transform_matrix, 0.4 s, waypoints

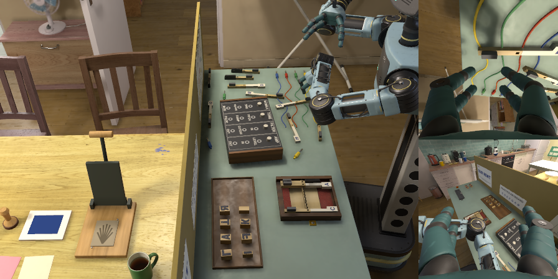R 361 86 483, 30 87 -39, 94 -33 -4, 112, tips 19 -66 131, 19 66 131, -19 66 131, -19 -66 131. L 379 -181 75, 20 -40 -89, 90 44 0, 42, tips 19 29 132, 19 -29 131, -19 -29 131, -19 29 131. Base. Camera 417 1523 1264, 19 -72 -67, -97 -22 -4
right matrix: 0.163 0.941 0.295 0.361 0.352 -0.335 0.874 0.086 0.922 -0.039 -0.386 0.483; gripper: 0.112; thumb: 0.019 -0.066 0.131; index: 0.019 0.066 0.131; middle: -0.019 0.066 0.131; ring: -0.019 -0.066 0.131
left matrix: -0.389 0.900 0.196 0.379 0.806 0.435 -0.402 -0.181 -0.447 0.002 -0.895 0.075; gripper: 0.042; thumb: 0.019 0.029 0.132; index: 0.019 -0.029 0.131; middle: -0.019 -0.029 0.131; ring: -0.019 0.029 0.131
base: 0.000 0.000 0.000

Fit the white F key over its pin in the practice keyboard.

right matrix: 0.162 0.942 0.295 0.361 0.352 -0.335 0.874 0.086 0.922 -0.038 -0.386 0.483
left matrix: -0.396 0.896 0.199 0.381 0.802 0.443 -0.400 -0.178 -0.447 0.001 -0.894 0.044
